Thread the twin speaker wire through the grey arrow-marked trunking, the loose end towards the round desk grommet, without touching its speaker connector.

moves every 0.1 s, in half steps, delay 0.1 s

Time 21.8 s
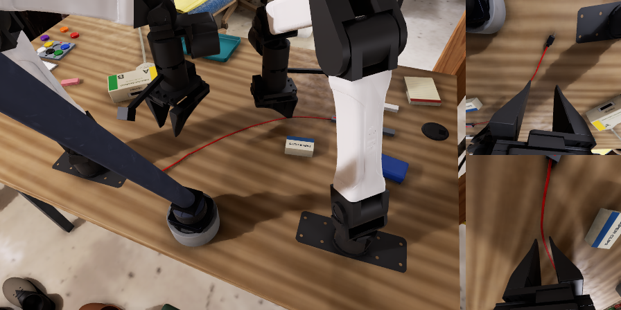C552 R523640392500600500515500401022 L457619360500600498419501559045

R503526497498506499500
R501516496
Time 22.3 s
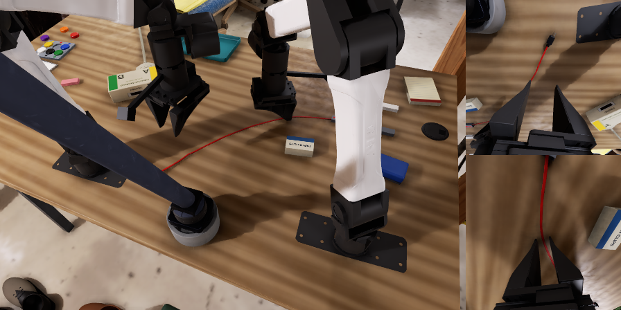C552 R523642392500600500513500401022 L457619360500600499419501559045

hold
hold
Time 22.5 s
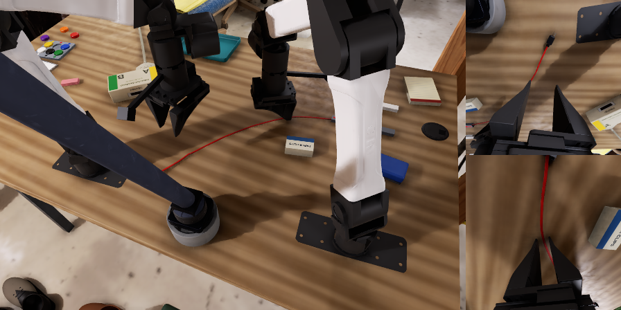C552 R523642392500600500513500401019 L457619360500600499419501559045

R500516494496500499497
hold
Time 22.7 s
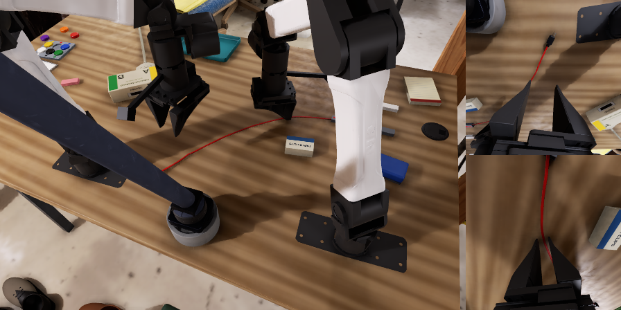C552 R523642392500600500513500401016 L457619360500600498419501559045

R503516495496502499497
hold
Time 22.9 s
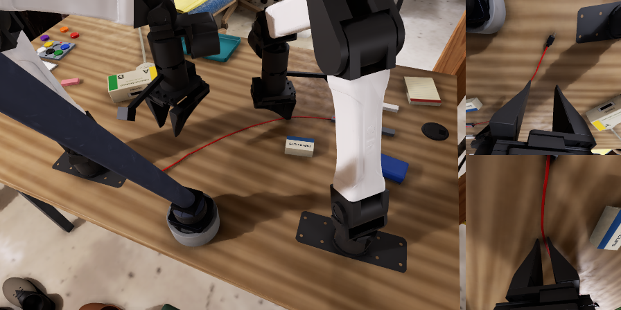C552 R524642393500600501513501401013 L457619360500600499419501559045

R500514492496500499497
hold
